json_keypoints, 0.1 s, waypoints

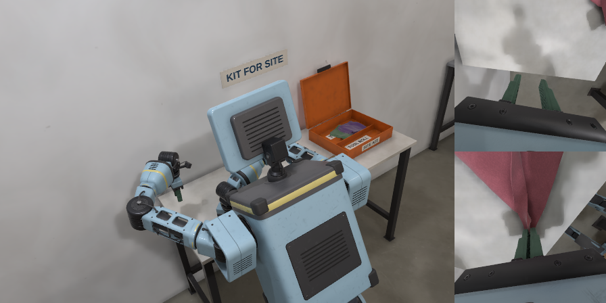R 366 90 26, -1 0 -100, -74 -67 0, 3. L 567 248 154, 0 1 -100, -100 8 0, 37. Base. Camera -680 534 1213, 75 -34 -56, -49 -86 -13
{"right": {"points": [366.8, 90.0, 146.4, 374.6, 97.7, 26.4, 357.6, 82.3, 26.5]}, "left": {"points": [567.3, 246.1, 274.3, 538.3, 249.9, 154.5, 595.4, 245.6, 154.2]}, "base": [0.0, 0.0, 0.000]}

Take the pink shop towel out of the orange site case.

{"right": {"points": [367.1, 89.5, 146.6, 375.8, 98.6, 26.6, 356.7, 81.2, 26.7]}, "base": [0.1, -1.0, 0.000]}
